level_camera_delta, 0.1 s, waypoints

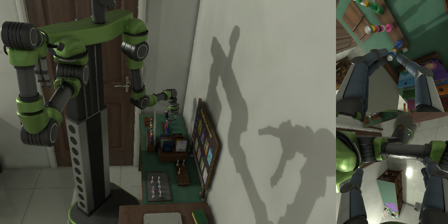R -393 462 908, 1 90 43, 8 42 -90, 126, tips 0 -75 146, 12 74 147, -12 74 147. L 129 1279 1774, -21 97 14, 80 25 -54, 19, tips 0 19 146, 12 -17 147, -12 -18 147. Base. Camera 2165, 5 56 82, 100 -9 0

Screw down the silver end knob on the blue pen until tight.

R500500500500500500500 L501500503500401499501t500500500i500500499m500500499 B500500500
